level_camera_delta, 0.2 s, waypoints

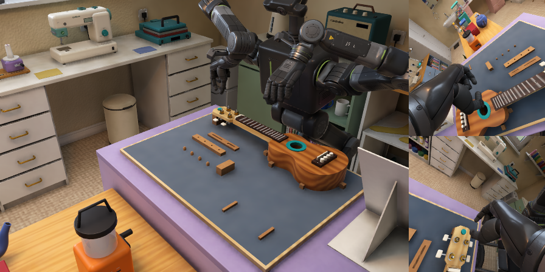R 47 534 1241, -1 100 0, -51 -1 86, 10, tips 15 29 124, 16 65 125, 6 44 74, -10 40 66, -22 39 60. L 215 483 1007, -1 100 0, 77 0 64, 10, tips 17 -29 106, 17 -65 108, 6 -43 74, -10 -40 66, -21 -39 59. Base. Camera 686, 0 51 86, 100 1 0

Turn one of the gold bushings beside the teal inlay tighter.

R507528472500507499501t500499500i500501500m500499500r500500500l500500500 L500500500t500500500i500500500m500500500r500500500l500500500 B500500500
